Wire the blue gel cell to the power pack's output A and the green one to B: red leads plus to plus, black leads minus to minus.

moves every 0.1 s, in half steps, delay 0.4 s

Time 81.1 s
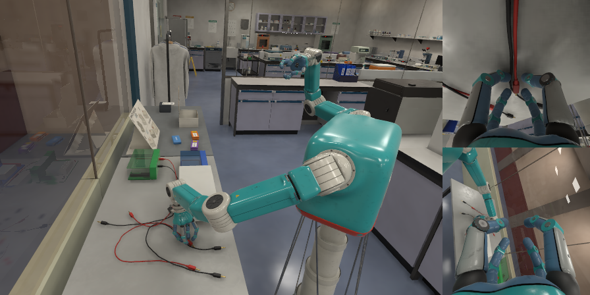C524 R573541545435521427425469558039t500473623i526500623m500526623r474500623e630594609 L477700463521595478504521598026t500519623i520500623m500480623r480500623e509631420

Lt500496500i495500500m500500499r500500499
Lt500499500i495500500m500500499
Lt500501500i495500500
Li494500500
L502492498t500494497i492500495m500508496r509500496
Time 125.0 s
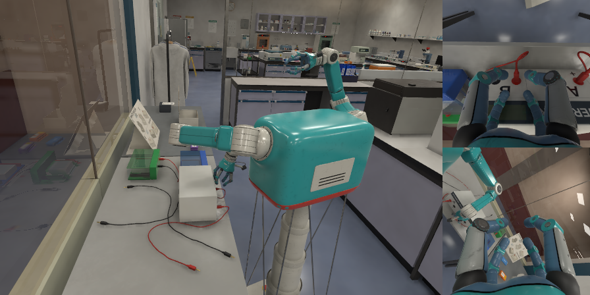C524 R583541582408521468463469587039t500473623i526500623m500526623r474500623e664594610 L507679546469595495578523442040t500527623i527500623m500473623r473500623e464607515

L418426546
L411436545500498500500
L403446544
L398454542
L394460542501498502500
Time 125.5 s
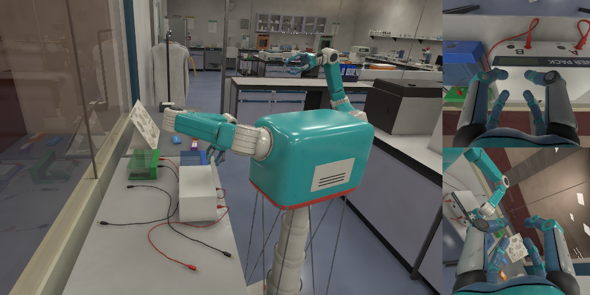C524 R583541582408521468463469587039t500473623i526500623m500526623r474500623e664594610 L495655554469595495579523442040t500527623i527500623m500474623r473500623e459590510

L391468536
L391474532
L388480524501498502500
L384484515e501496502
L384494500500498500500e499498498
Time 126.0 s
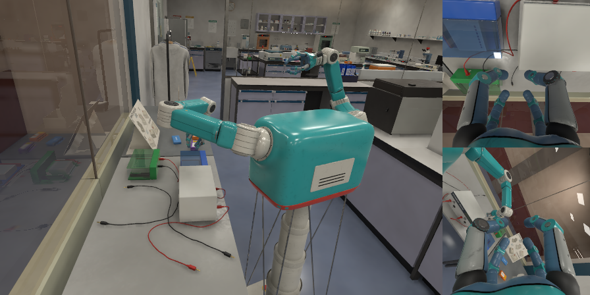C524 R583541582408521468463469587039t500473623i526500623m500526623r474500623e664594610 L467641566469595494580522444040t500527623i527500623m500474623r473500623e456583503

L387502483
L403520456501496502500
L424536429
L459554413502498499500
L490568410502498499500
